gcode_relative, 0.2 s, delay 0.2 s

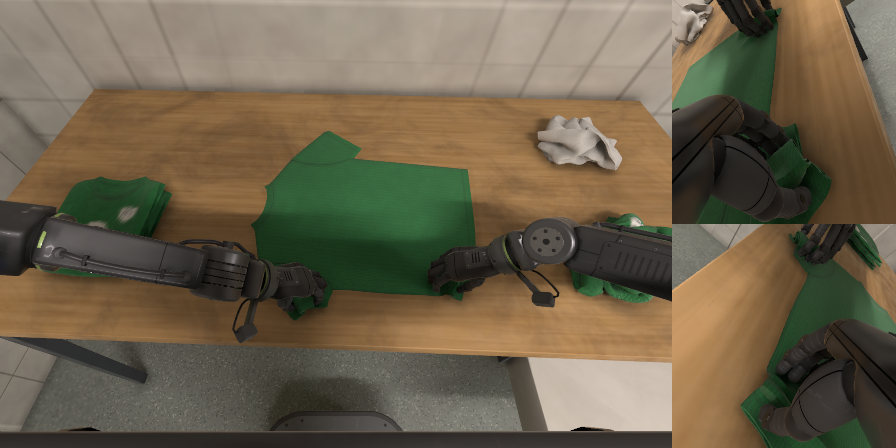R 379 -225 814, 0 0 -100, 14 99 0, 32, tips 13 25 104, 17 68 106, 3 70 105, -11 71 103, -23 72 92. L 348 65 813, 0 0 -100, -37 93 0, 37, tips 12 -20 104, 18 -67 106, 3 -71 105, -10 -72 102, -23 -74 92. Base. Head 0 55. Camera 123 0 1396, 57 0 -82, 0 -100 0

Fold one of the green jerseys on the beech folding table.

T1 G91 G1 X0.1 Y0.9 Z-0.4 A0.0 B0.0 C0.0 S56.4
T1 M100 (thumb) -0.5 -11.7 -0.3
T1 M100 (index) 0.2 6.6 0.2
T1 M100 (middle) 0.0 4.7 -0.1
T1 M100 (ring) 0.0 4.3 -0.1
T1 M100 (little) 0.0 2.1 0.2
T2 G91 G1 X-0.2 Y0.0 Z0.3 A0.0 B0.0 C0.0 S56.1
T2 M100 (thumb) -0.3 9.8 -0.2
T2 M100 (index) 0.0 -4.9 -0.5
T2 M100 (middle) 0.0 -4.4 0.3
T2 M100 (ring) 0.0 -2.5 0.3
